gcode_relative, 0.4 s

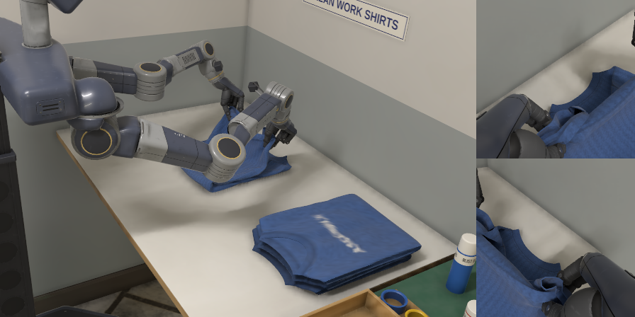R 677 -83 903, -20 25 -95, 95 28 -13, 0, tips 20 41 123, 26 54 126, 6 46 123, -10 43 56, -22 42 51. L 677 132 903, -19 -26 -95, -96 27 12, 0, tips 16 -43 122, 19 -58 126, 5 -54 125, -10 -43 56, -22 -42 51. Base. Camera -310 -1312 1692, 51 72 -47, 83 -55 7

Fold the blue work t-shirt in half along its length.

T1 G91 G1 X-21.6 Y0.3 Z22.0 A0.0 B-2.4 C-0.1 S0.0
T2 G91 G1 X-21.5 Y0.1 Z21.9 A0.1 B-2.6 C0.0 S0.0
